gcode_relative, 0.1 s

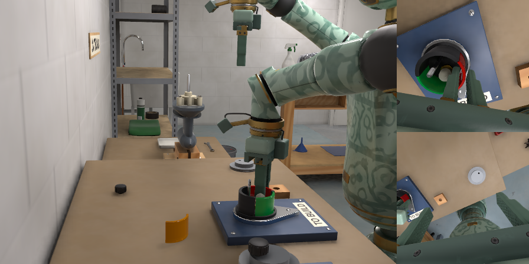R 443 -11 309, 0 0 -100, 0 -100 0, 110. L 390 272 60, 0 0 -100, -35 -94 0, 13. Base. Camera 449 1120 375, 9 -97 -22, -100 -9 2

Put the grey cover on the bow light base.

T2 G91 G1 X-0.1 Y-0.1 Z6.1
